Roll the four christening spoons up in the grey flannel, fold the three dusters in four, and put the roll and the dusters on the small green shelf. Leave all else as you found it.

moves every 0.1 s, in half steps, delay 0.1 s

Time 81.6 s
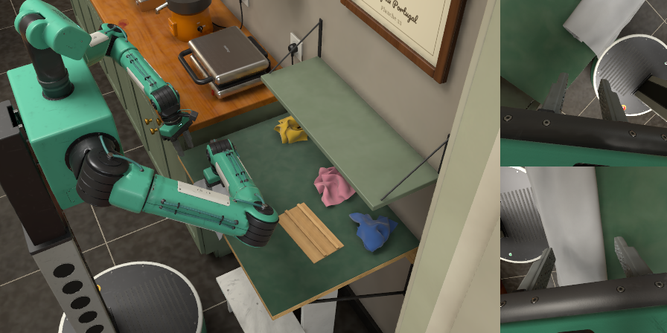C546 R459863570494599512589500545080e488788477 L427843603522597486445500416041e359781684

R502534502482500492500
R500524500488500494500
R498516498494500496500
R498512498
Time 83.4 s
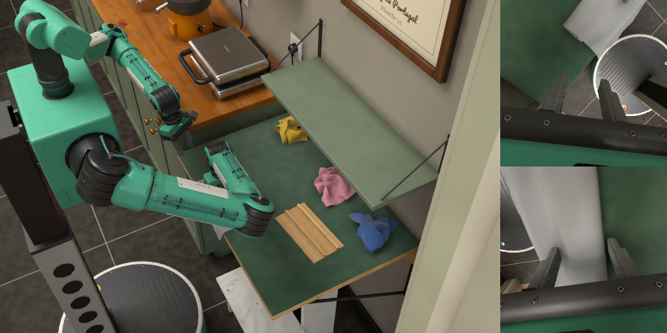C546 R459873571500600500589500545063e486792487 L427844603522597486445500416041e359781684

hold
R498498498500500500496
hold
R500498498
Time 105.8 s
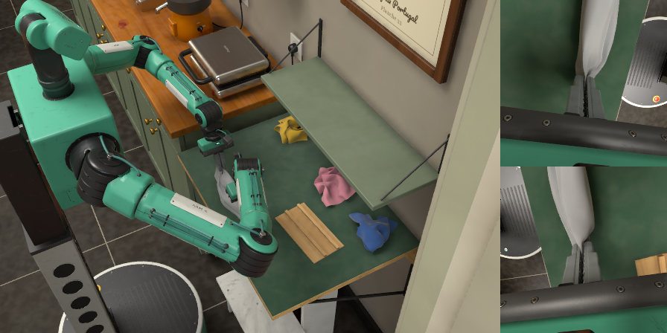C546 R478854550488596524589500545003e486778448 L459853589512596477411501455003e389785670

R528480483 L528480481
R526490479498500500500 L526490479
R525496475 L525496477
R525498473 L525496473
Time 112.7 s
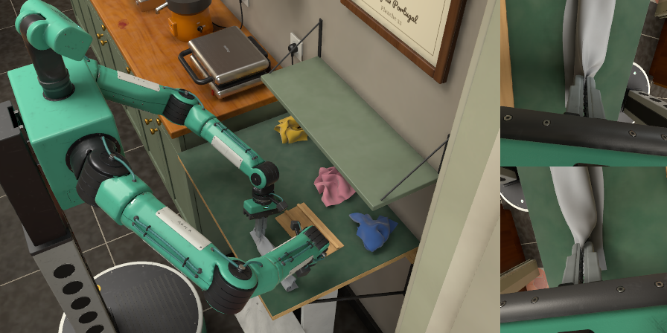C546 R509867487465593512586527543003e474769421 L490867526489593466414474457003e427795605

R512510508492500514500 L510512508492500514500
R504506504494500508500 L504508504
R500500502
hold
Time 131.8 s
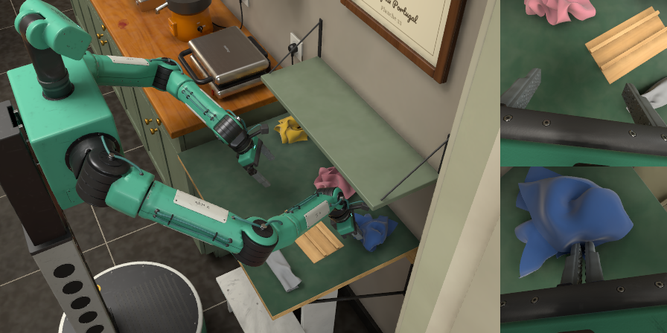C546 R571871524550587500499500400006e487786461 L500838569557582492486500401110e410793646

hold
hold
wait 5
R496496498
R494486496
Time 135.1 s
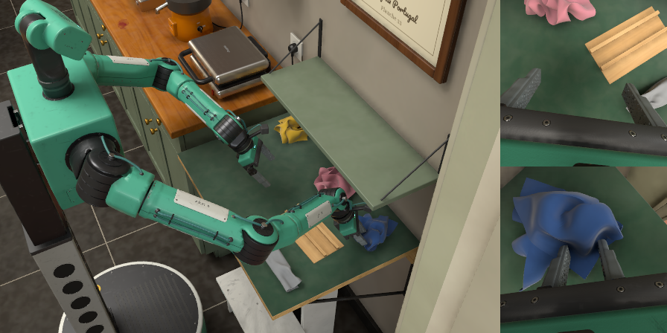C546 R574871523552586497494501400038e487786462 L500838569557582492486500401110e410793646

R496504500498500500490
R494504500498500500490
R494504498498500500493
hold
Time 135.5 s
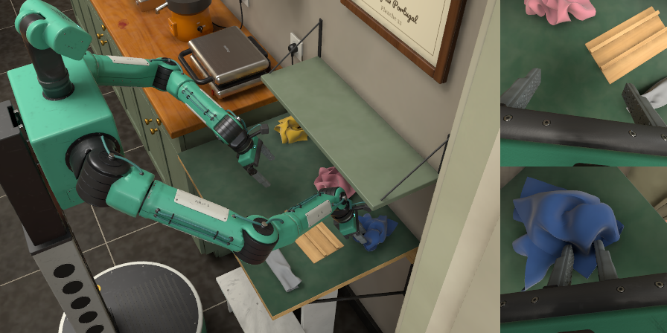C546 R573871523552585497494500400028e487786463 L500838569557582492486500401110e410793646

hold
hold
R494504498500500502490
R494504496498500502492
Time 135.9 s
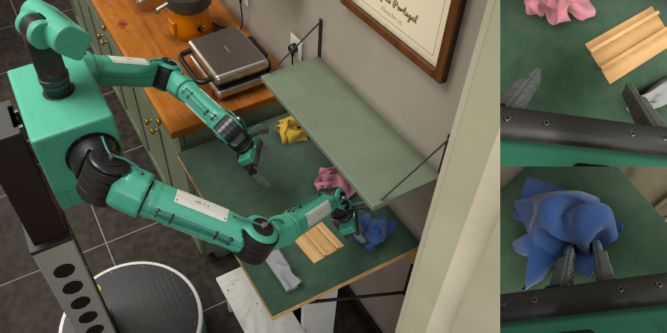C546 R573871523552585497494501400022e487786462 L500838569557582492486500401110e410793646

hold
hold
R496502496498500500493
hold
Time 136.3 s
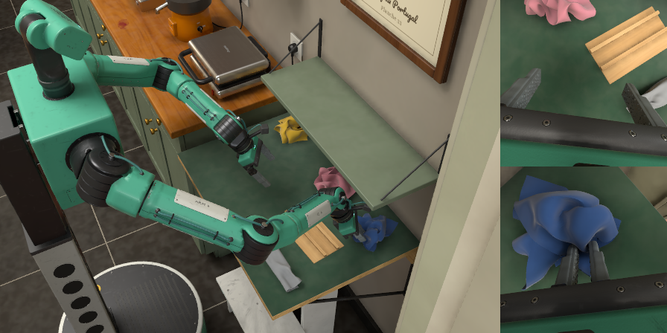C546 R573871523552586497494500400015e487786462 L500838569557582492486500401110e410793646

hold
R496502498500500502495
hold
hold
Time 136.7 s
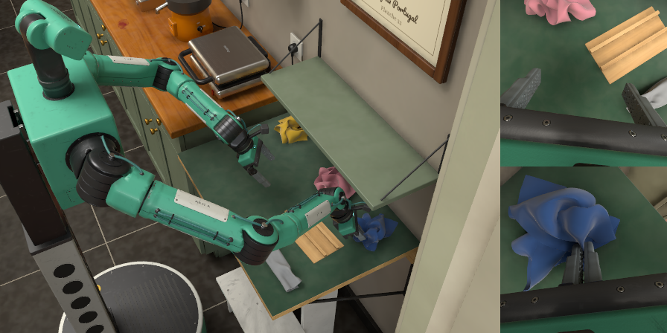C546 R573871523552586497494500400003e487786462 L500838569557582492486500401110e410793646

hold
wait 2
R490490496498498496500 L488490510500508496494e492488522
R484476494498498492500 L478480522498516492487
R480464494500498488500 L469476527498520490500
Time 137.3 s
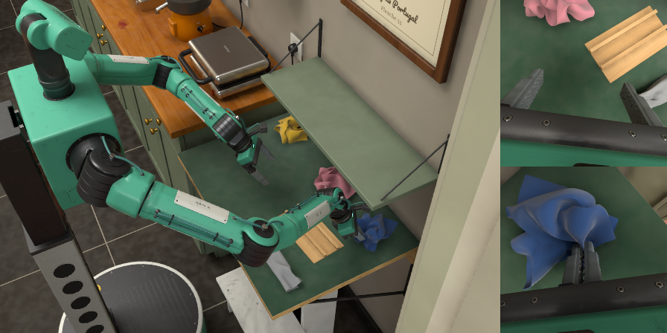C546 R572870522553585497495500400003e487786461 L499837571558581490482500402097e410792648

R478458496500498488500 L467476527496520490494
R476456493500496490500 L465476527496520490500
R476454493498496490500 L463476529496520490494
R472448491498492492500 L459474531494520488500
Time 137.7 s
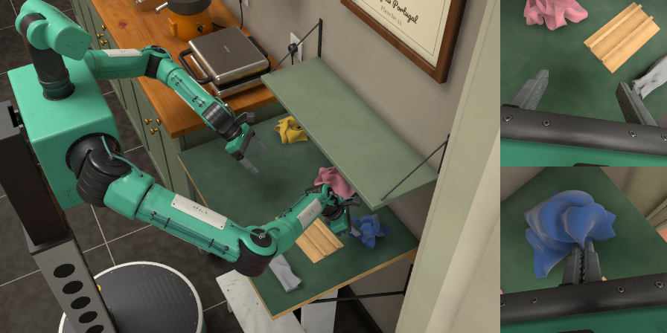C546 R567861521560580498497500400003e486783452 L492832577562576479467500406085e401789659

R468442491500488494500e495470454 L453472535492522488495
R462436489502484494500e493464448 L445472537492524488500
R456432489500484494500 L441472539492526486494
R454430489500484496500 L441472539492526486500e427456554
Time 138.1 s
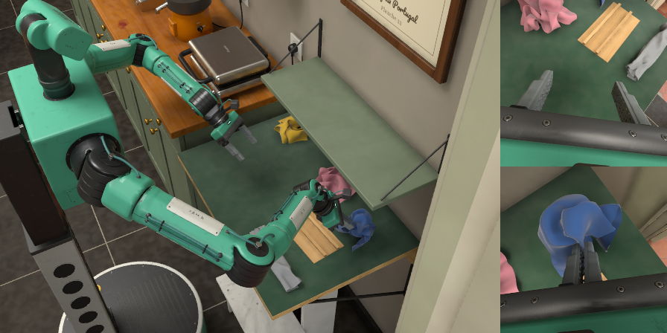C546 R560849519564577505507500400003e484777441 L481826584564568464451499413074e387785672

R454426489500484496500 L443474539492524488496e431448551
R458424491500482496500 L447478535492524488500
R464424495500482496500 L451482531490522490500
R470422497502480496500 L455484527492520492500
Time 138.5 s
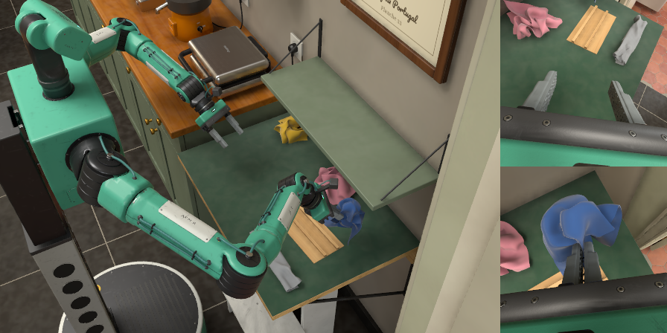C546 R551832517565575513519500402003e480769429 L469821592562560449436500423070e371775683

R474418497502478498500 L459486527492518494496
R476416499500478498500e485460466 L461486525492516494500
R476414499500478498500e487458472 L461488525494514494500
R478414502502478498500 L463490523494514496500
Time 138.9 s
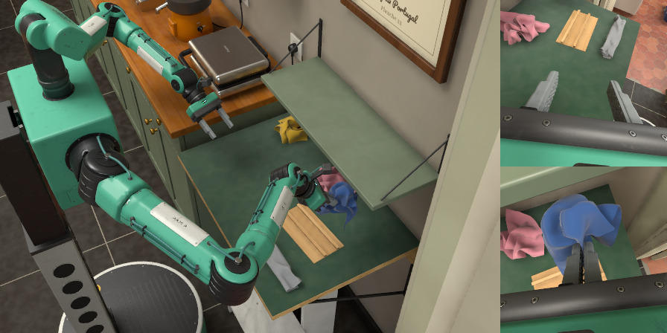C546 R545815517564573524535500406003e476761420 L461818598557553438427500432066e361763689

R478416504502476498500 L468490521494516496496
R476420505500476498500 L470490517492516494500
R476428505502478498500 L474492513492516494500e462530497
R474436507502478498500 L480494510494514494500
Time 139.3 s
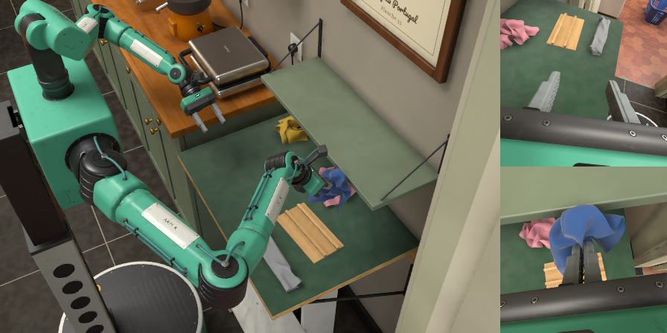C546 R540797517560572535551500414003e472753413 L454817603552548429419499441062e351765690

R470444507502476498500 L486494506494512494500
R466452509500476498500 L488498502494508496500
R464454513500476498500 L490498502498506498497
R458458519500474500500 L492498502500502498497
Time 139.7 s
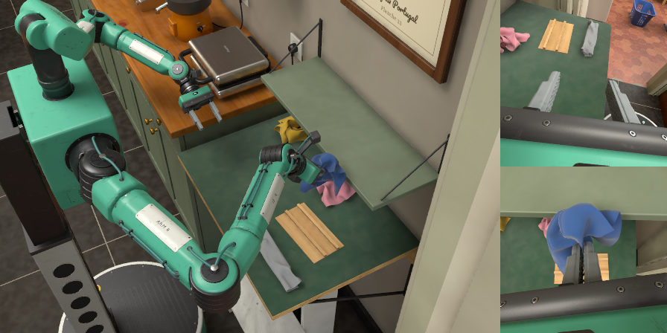C546 R534785520554571546565500424003e468749409 L451816604547543423415500447061e346769689

R453460525500474500500 L492498502498502500500
R449458531500474500500 L492498500498502500500
R447462535500476500500 L494498500
R443462539500474500500e514488514 L494500500
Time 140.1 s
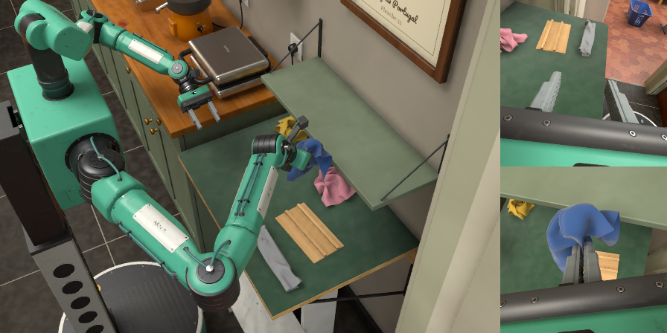C546 R524777525544571555578499438003e468747408 L450816605546543422414500449059e344770689

R439464543500474502500e516490512 L492500502498502500500
R437468545502476502500e520492520
R435472551502474500500 L494498502500502498500
R433472553500474500500 L496498500500502498500
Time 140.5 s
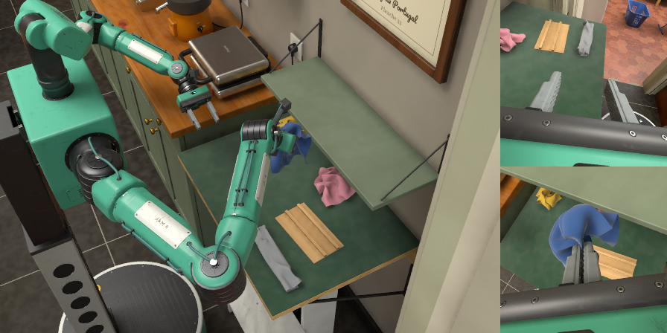C546 R511769535533571563589500454003e471745411 L449816605546542422414500450059e343770689

R427476556500474500500 L496500500
R425480558500476500500 L496498500498502500500
R423484562500474500500
R421488564500474500500e543492559 L496498500500502498500
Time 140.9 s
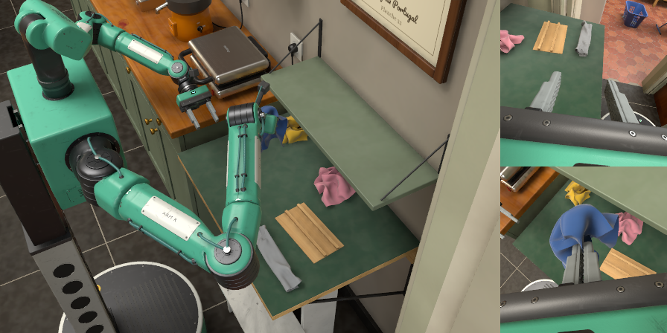C546 R495765548520571568596500471003e477745419 L448816605545541421413500451059e343770689

R425492562500476500500 L498498500500502498500
R451494537502486500500
R482498512
hold
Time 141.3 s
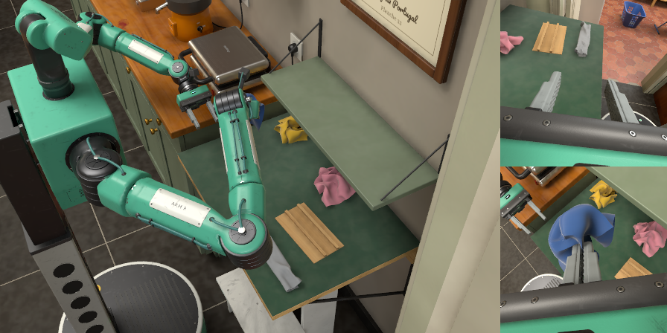C546 R483764559511571570599500485003e485744430 L448816606544541420412500452059e343771689

hold
hold
L498500500
hold
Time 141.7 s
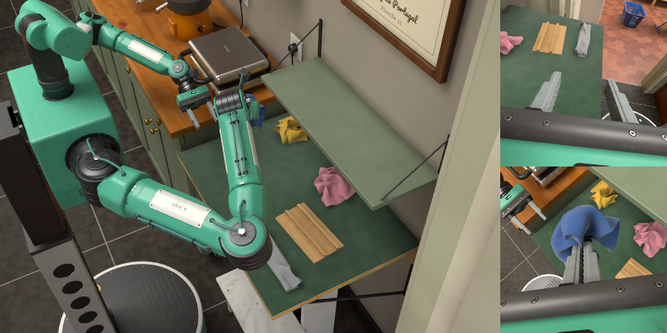C546 R483764559511570570599500485003e485744430 L448816605544541420412500452059e343771689

L498500498
R498498498500498500500
hold
R500500498500500500500
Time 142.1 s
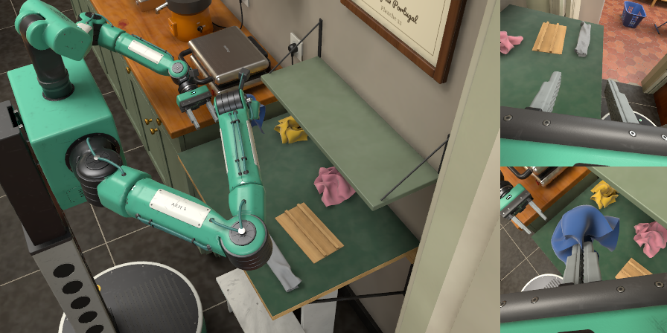C546 R483764559510571570599500486003e485744430 L448816605544541420412500452059e343771689

hold
R498498498
hold
hold
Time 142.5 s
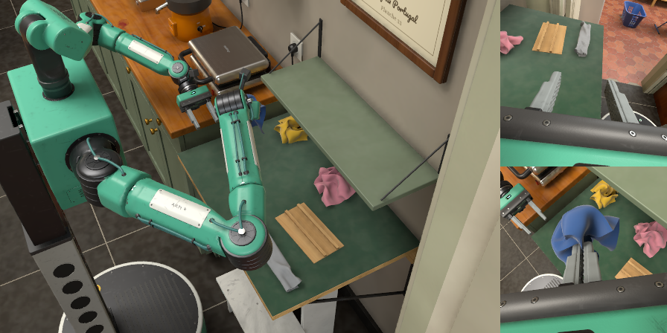C546 R483764559510571570599500485003e485744430 L448816605544541420412500452059e343771689

hold
hold
hold
hold
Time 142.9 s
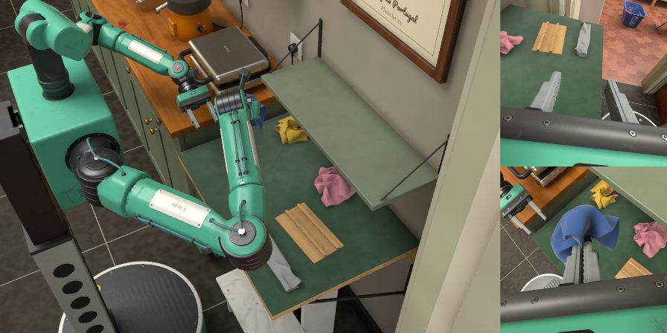C546 R483764559510571570599500485003e485744430 L448816605544541420412500452059e343771689

hold
hold
hold
hold
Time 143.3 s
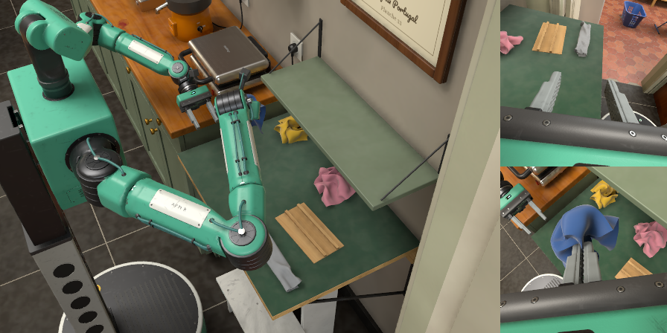C546 R483764559510571570599500485003e485744430 L448816605544541420412500452059e343771689

hold
hold
hold
R496528498494494500500
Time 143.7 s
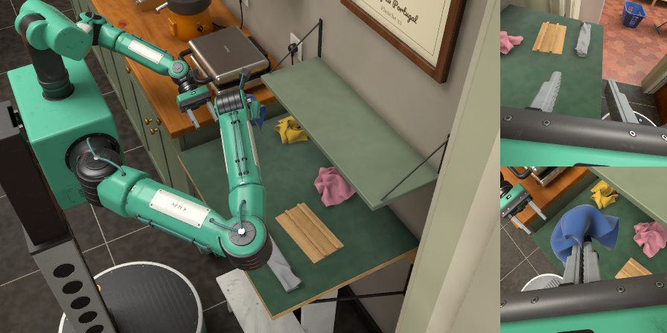C546 R483764559510571570599500485003e485744430 L448816605544541420412500452059e343771689

R496556498488488500500
R498566500486486500500
R498566500486486500500
R498566498486486500500
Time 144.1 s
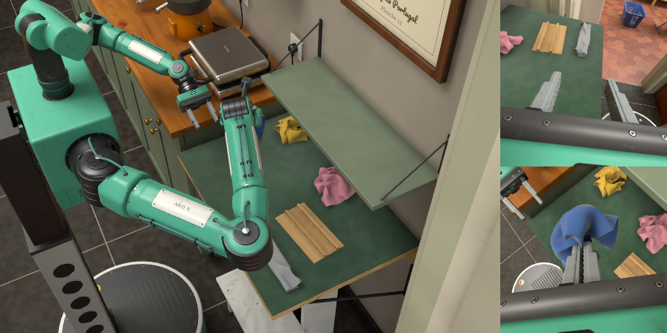C546 R483776559505576564600499494003e486747432 L448816605544541420412500452059e343771689

R498564498488486500500e508512518
R496566498488486500500
R498564498486488500500
R498566498486488500500
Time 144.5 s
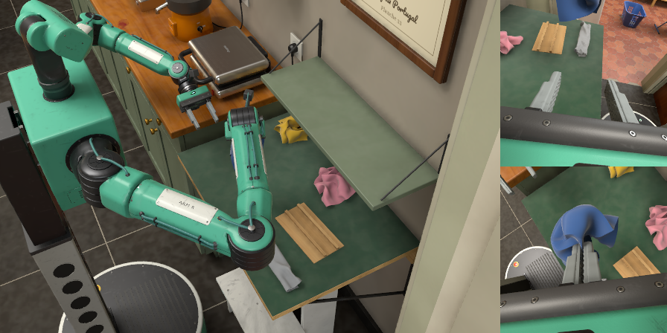C546 R483791559498582557600499504003e487751435 L448816605544541420412500452059e343772689

R498560498488488500500
R498536498492492500500
R498510498
hold
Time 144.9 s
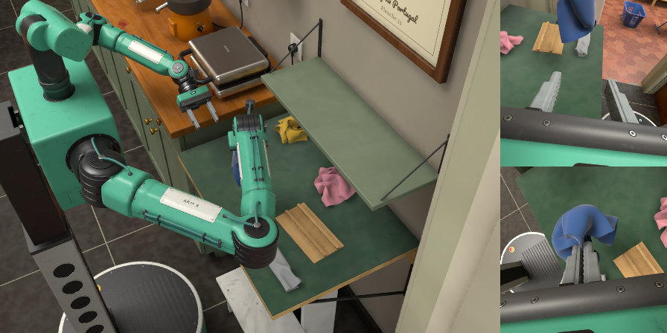C546 R483801559494587550599500511003e489755439 L448816605544541420412500452059e343772689

hold
hold
hold
hold
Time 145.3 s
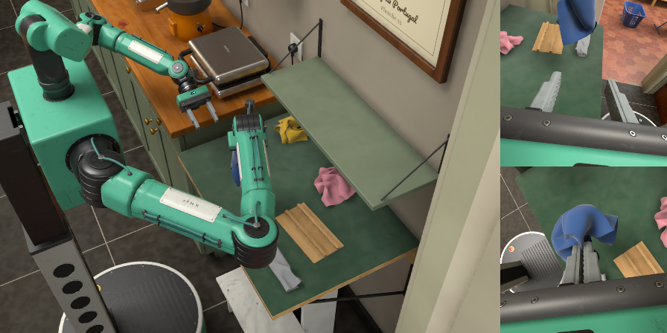C546 R483801558494587550599500511003e489755439 L448816605544541420412500452059e343772689

hold
hold
hold
hold
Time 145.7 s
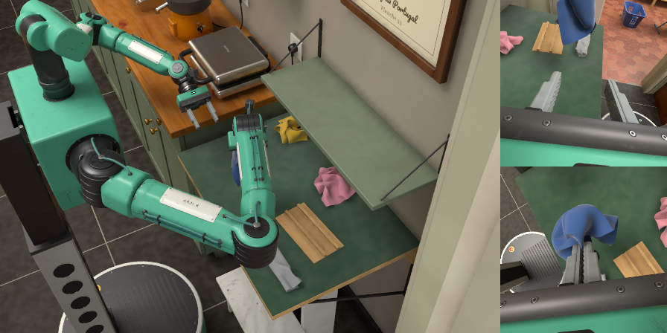C546 R483801559494587550599500511003e489755439 L448816605544541420412500452059e343772689

hold
hold
hold
hold
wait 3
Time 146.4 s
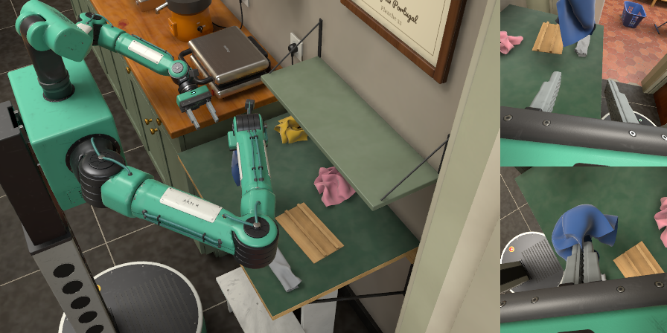C546 R483801559494587550599500511003e489755439 L448816605544541420412500452059e343772689

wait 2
R500496500498486500500 L502500494498500500500
R504494502498474498500 L506502490496500498497
R506492504498470498500 L510502488494500498500
R506492502496470498500 L510502488494502498500
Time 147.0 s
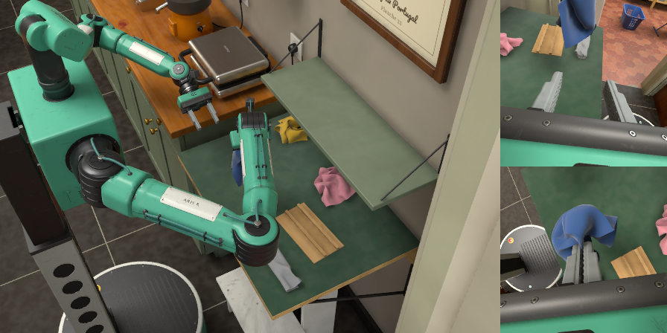C546 R484801559489587548597499524003e489755440 L450817604545539419412500452056e343773688

R506490502496472498500 L508502488496502496500
R504490502498472496500 L508502490496500496500
R504492502498470496500 L506502488496500498500
R504492502496470498500 L506500488494500498496
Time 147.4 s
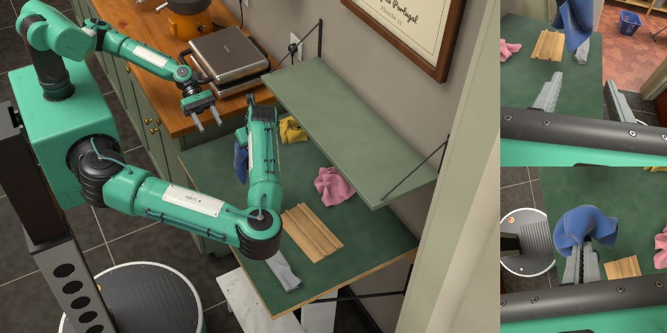C546 R485799560481589542589498545003e491754444 L452818602545535417412500452056e346777687

R506492502496472498500 L508500488494500498500
R506492502498470498500 L508502488496502498500
R504492502498470498500e509492526 L510502488496502496500
R506492502496472498500 L508502490496500496500
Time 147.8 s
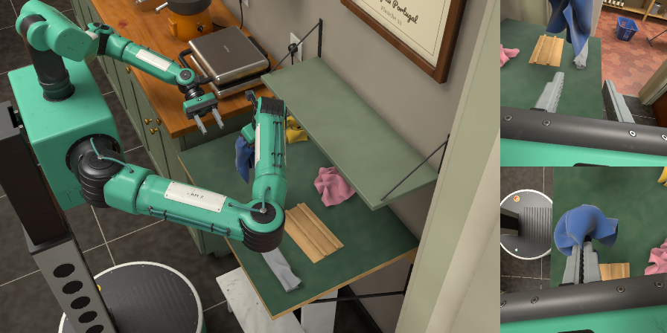C546 R487798561473590535577498564003e493754449 L454818600544531416412500453052e348780686

R506490502496472496500 L506502488494500498500
R504492502498470496500 L508502488494500498496
R504492502498470498500 L510502488496500496500
R506492502496470498500 L508502488496502498500
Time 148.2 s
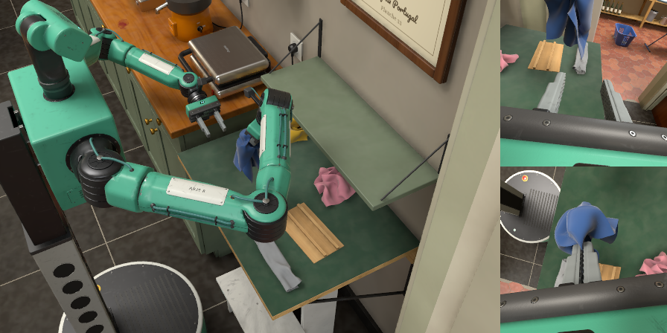C546 R488796561468591526561498579003e495752454 L456819597545526415411500454048e349784684

R506490502496470498500 L508500488496502498500
R504490502498470498500 L508500490496500498497e514512492
R504492502498472496500 L508502490494500498500e512514492
R504492502496474496500 L506502488494500496500
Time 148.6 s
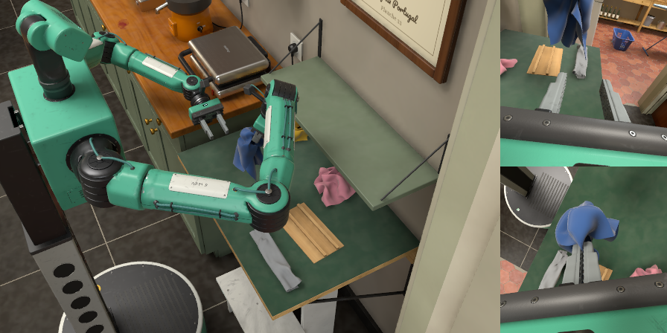C546 R490794562465592517541499591003e496752461 L459820595544523413411500454045e352788682

R502494500498482498500
L500498498500500500500
hold
hold
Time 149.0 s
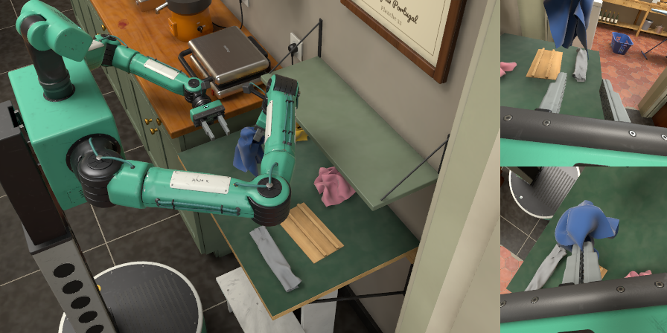C546 R491794563465593512531500595003e497751465 L460820594544521413411500455045e353790681

hold
hold
hold
L500498498
